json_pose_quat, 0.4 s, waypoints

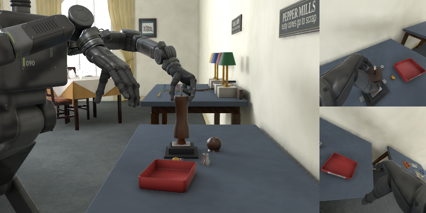R 465 -121 243, 0 0 -100, 100 0 0, 96, tips 15 -12 123, 21 106 124, 4 106 125, -13 107 122, -28 104 102. L 464 289 205, 8 -57 -82, -99 -14 0, 33, tips 15 -14 125, 15 -78 125, 6 -45 63, -10 -42 56, -22 -41 51. Base. Camera 975 -862 355, -46 88 -14, 89 46 -1
{"right": {"position": [0.465, -0.121, 0.243], "rotation": [0.000, 0.707, 0.707, -0.001], "gripper": 0.096, "thumb": [0.015, -0.012, 0.123], "index": [0.021, 0.106, 0.124], "middle": [0.004, 0.106, 0.125], "ring": [-0.013, 0.107, 0.122], "little": [-0.028, 0.104, 0.102]}, "left": {"position": [0.464, 0.289, 0.205], "rotation": [0.199, 0.721, -0.625, 0.226], "gripper": 0.033, "thumb": [0.015, -0.014, 0.125], "index": [0.015, -0.078, 0.125], "middle": [0.006, -0.045, 0.063], "ring": [-0.010, -0.042, 0.056], "little": [-0.022, -0.041, 0.051]}, "base": [0.000, 0.000, 0.000]}

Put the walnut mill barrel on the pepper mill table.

{"right": {"position": [0.464, -0.121, 0.244], "rotation": [0.000, 0.707, 0.707, 0.000]}, "left": {"position": [0.464, 0.289, 0.355], "rotation": [0.198, 0.720, -0.626, 0.227], "gripper": 0.018, "thumb": [0.016, -0.035, 0.121], "index": [0.017, -0.058, 0.121], "ring": [-0.011, -0.043, 0.056], "little": [-0.021, -0.041, 0.051]}}
